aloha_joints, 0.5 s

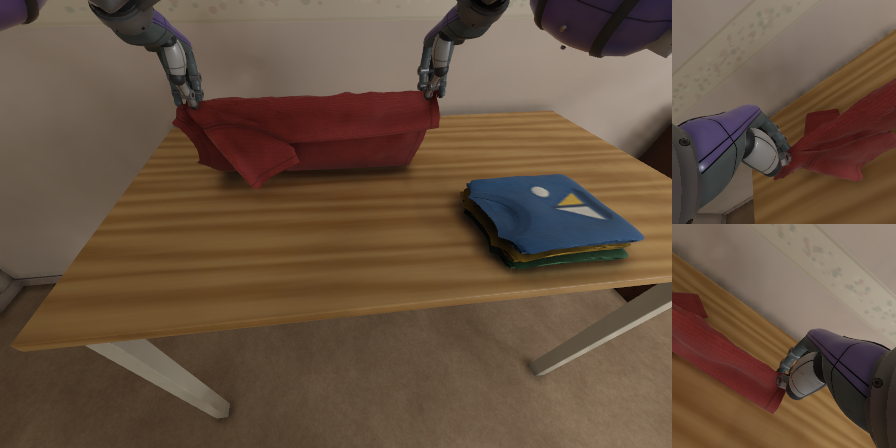R joints 139 39 -87 67 -102 72 -151, 706 -238 202, 0 0 -100, 100 1 0, 0, tips 17 46 121, 21 59 125, 3 54 123, -12 52 122. L joints -29 147 72 69 89 -64 38, 705 191 203, 0 0 -100, -100 -1 0, 0, tips 15 -45 121, 20 -60 125, 5 -60 125, -12 -54 122. Torso joints 271. Base. Head -6 45. Camera 207 -9 375, 70 -7 -71, -11 -99 0
[-0.507, 2.561, 1.258, 1.210, 1.547, -1.113, 0.669, 0.00, 0.015, -0.045, 0.121, 0.020, -0.060, 0.125, 0.005, -0.060, 0.125, -0.012, -0.054, 0.122, 2.431, 0.679, -1.511, 1.176, -1.789, 1.263, -2.628, 0.00, 0.017, 0.046, 0.121, 0.021, 0.059, 0.125, 0.003, 0.054, 0.123, -0.012, 0.052, 0.122, 0.271, 0.000, 0.000, 0.000, -0.106, 0.785]

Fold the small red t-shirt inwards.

[-0.480, 2.426, 1.185, 1.523, 1.267, -0.955, 0.967, 0.00, 0.021, -0.076, 0.102, 0.020, -0.035, 0.114, 0.005, -0.047, 0.119, -0.012, -0.054, 0.122, 2.363, 0.859, -1.511, 1.488, -1.955, 1.071, -2.434, 0.00, 0.021, 0.076, 0.102, 0.020, 0.034, 0.114, 0.005, 0.046, 0.119, -0.012, 0.052, 0.122, 0.271, 0.000, 0.000, 0.000, -0.105, 0.785]
